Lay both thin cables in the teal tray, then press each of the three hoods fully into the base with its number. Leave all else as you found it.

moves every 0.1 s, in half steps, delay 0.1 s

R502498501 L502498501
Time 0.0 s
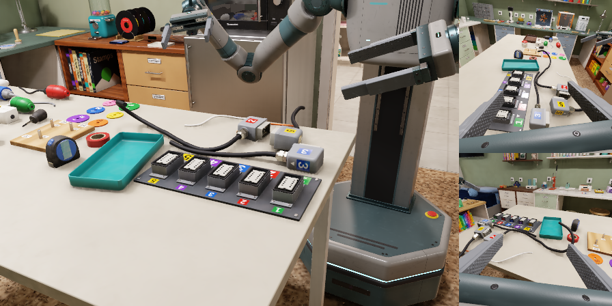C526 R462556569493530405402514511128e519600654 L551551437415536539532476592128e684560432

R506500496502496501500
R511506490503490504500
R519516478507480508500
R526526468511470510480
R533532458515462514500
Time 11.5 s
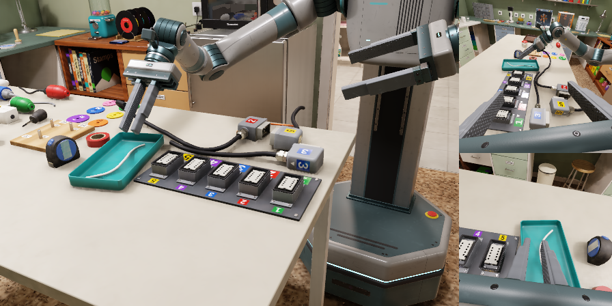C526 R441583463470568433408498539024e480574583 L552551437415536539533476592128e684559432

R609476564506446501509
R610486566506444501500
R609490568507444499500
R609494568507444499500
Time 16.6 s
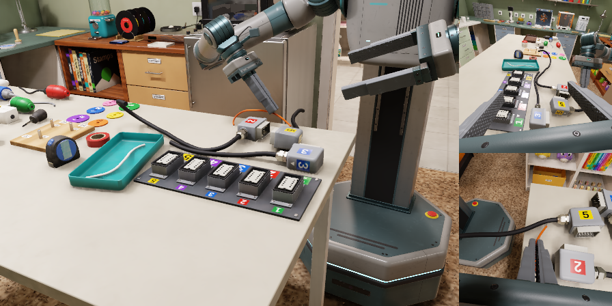C526 R526592514554578468449500414003e478572612 L552551437415536539532476592128e684560432

R437402456496532498500
R420420446495542497500
R406434437494548499500
R399450434494552499500
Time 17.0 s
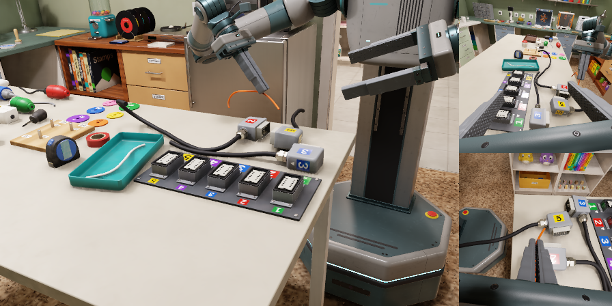C526 R518579509550577460438499422003e476567609 L552551437415536539532476592128e684560432

R395462432494552499500
R393474431494554499500
R393480433493554501500e501504476
R393486433493554501500e501506476
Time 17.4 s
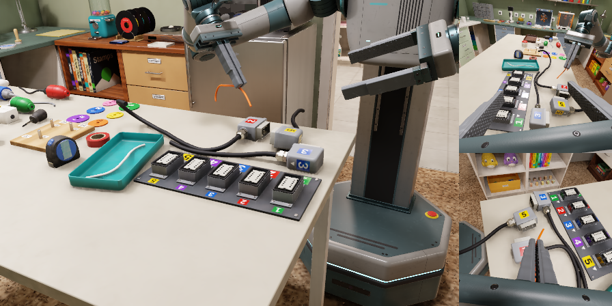C526 R499571496535575444416498445003e475564606 L552551437415536539532476592128e684559432

R392490435493554501500e501508470
R390494434493554501500
R390496434493554501500
R389498435493554501500
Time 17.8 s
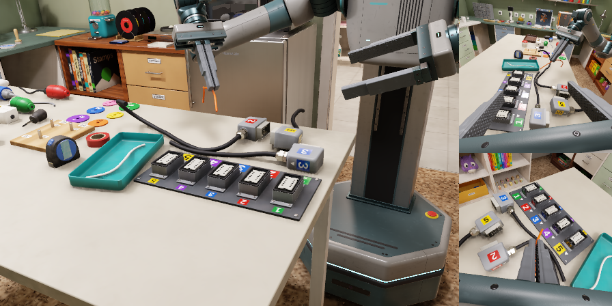C526 R481570485518573434404497471003e475565601 L552551437415536539532476592128e684559432

R391498436495554502500
R391500436495554502500
R390502438495556502500
R392508439493556501500
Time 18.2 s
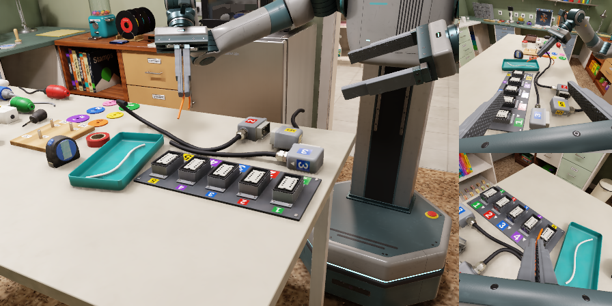C526 R464570475498571430400497500003e475566593 L552551437415536539532476592128e684559432

R391514441493556501500
R391524441493554501500
R393534442495554502500
R397542446495550502500
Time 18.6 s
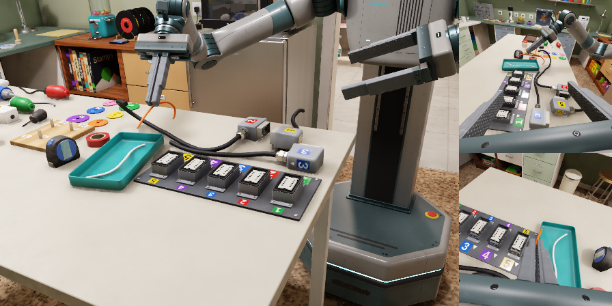C526 R446573465478569431404499529003e477568583 L552551437415536539532476592128e684559432

R408546451495546502500
R427540463496538500500
R449530473497528501500
R469518485
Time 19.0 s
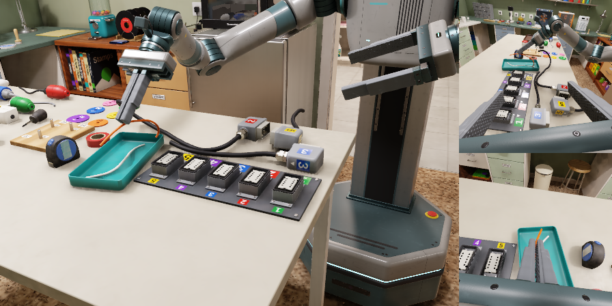C526 R432580458462567437414500551003e480570574 L552551437415536539532476592128e684559432

R486508493499508502500
R496502498499504502500
hold
hold
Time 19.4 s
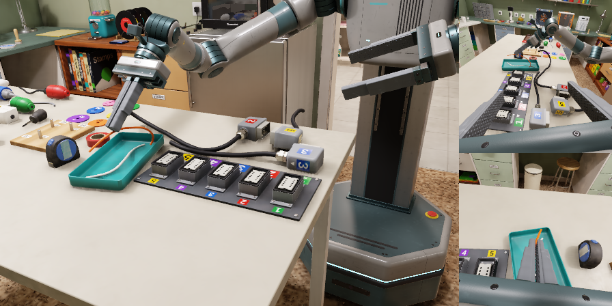C526 R429581456459567438417500556003e480571572 L552551437415536539532476592128e684559432

hold
hold
hold
hold
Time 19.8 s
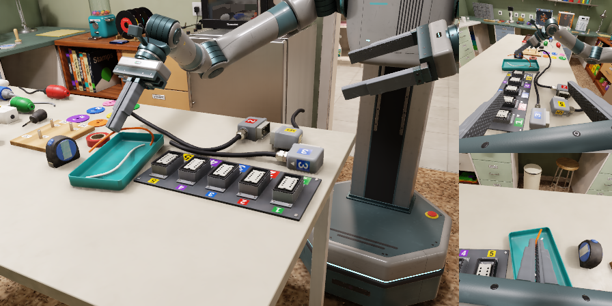C526 R429582456458567438417500556003e480571572 L552551437415536539532476592128e684559432

hold
hold
R502496501
R502500501
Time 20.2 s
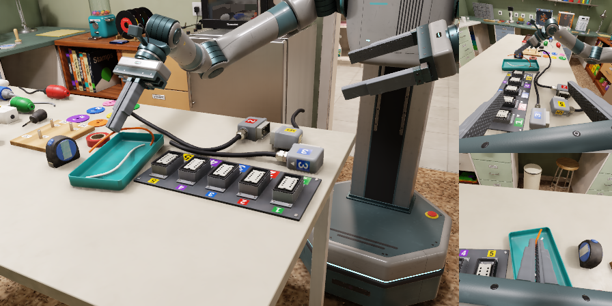C526 R429582456458567438417500556003e480571572 L552551437415536539532476592128e684559432

R501514498
R499534497
R496562494
R495582493
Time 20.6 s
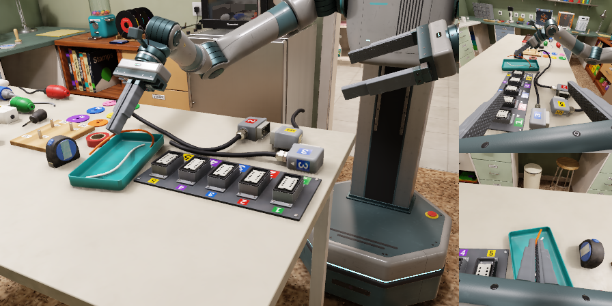C526 R429585456458567439417500556003e481573572 L552551437415536539532476592128e684559432

R494590490
R495586491
R496564494
R499544497
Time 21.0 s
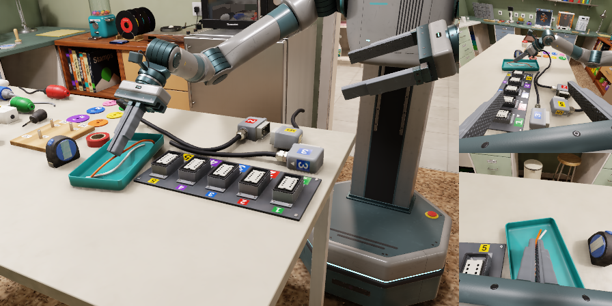C526 R427599454458567439417500556003e484578573 L552551437415536539532476592128e684559432

hold
R502508501500500500519
R502502501
hold
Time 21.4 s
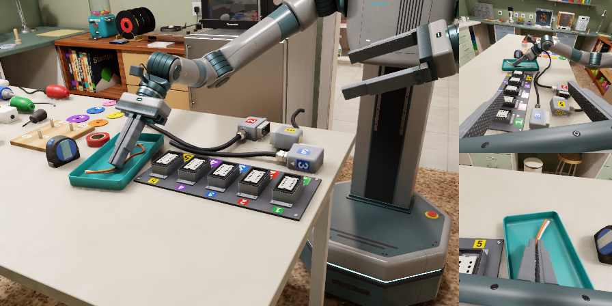C526 R427603454458567438417500556021e484579573 L552551437415536539532476592128e684559432

hold
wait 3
R502494501 L502500505
R503482504 L499510515496500498500
R505462507 L494524531490502497494
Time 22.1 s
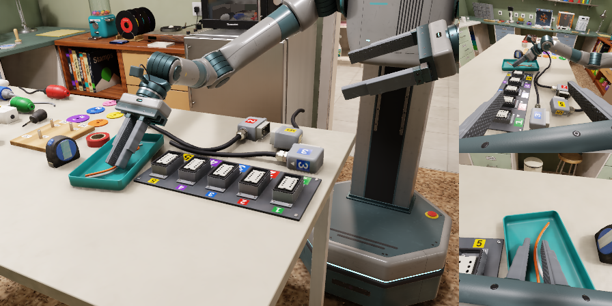C526 R427603453458567438417500556022e484579572 L552551437415536539532476592128e684560432

R506430510e492482494 L486546557481502493500
R509402513 L478566583472504489473
R510374511 L474584601467504486500
R508360511 L472592609462504486491
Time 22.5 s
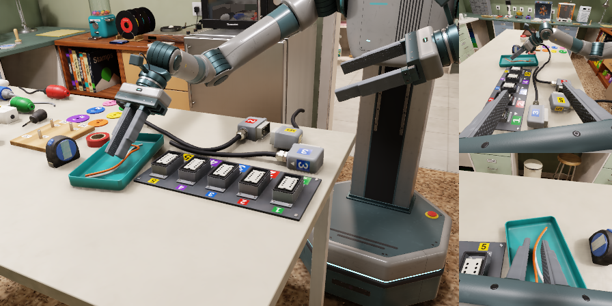C526 R428595455458567438417500556022e483577573 L549557444417541537533483593099e684560432

R505358507 L472596613462504486500
R505366504 L472594613462506486500
R503390504 L471592610463506484500
R504418502 L472588604465504485500
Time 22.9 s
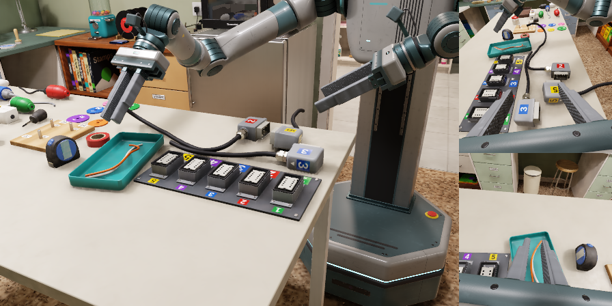C526 R429571456458567438417500556022e479565569 L544574463422556528534502594090e675561432

R502452501 L478572587470504488500
L484554566478502491500
L493530539
hold
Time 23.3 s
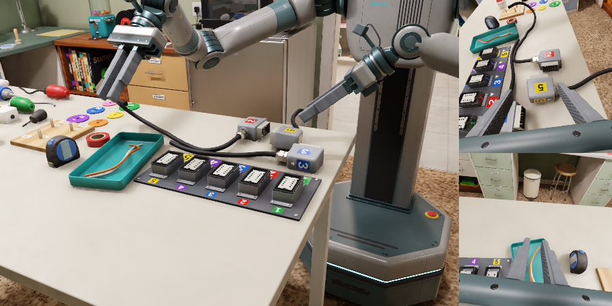C526 R429563456458567439417500556022e478562567 L540586476426565519537514592090e665564434

hold
L503500504
hold
R502496501
hold
